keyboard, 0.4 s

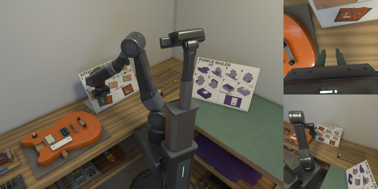R -293 893 1139, -1 100 0, 78 1 63, 30. Base. Camera 1869, -2 59 81, 100 4 0

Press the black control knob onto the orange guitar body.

> d84 w47
